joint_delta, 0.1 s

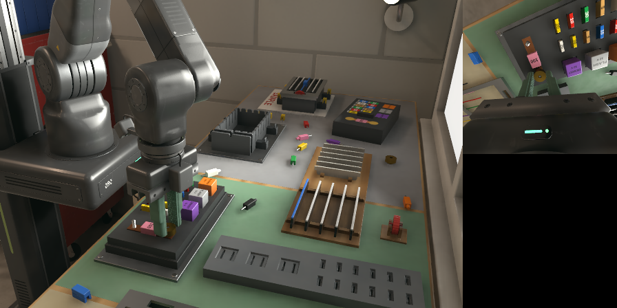R joints 27 38 101 0 41 168, 410 -251 61, 0 0 -100, 26 96 0, 24. Torso joints 419. Base. Camera 697 -773 466, -29 85 -43, 95 33 0

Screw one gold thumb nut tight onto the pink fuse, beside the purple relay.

R500500499502501498515 B500500500
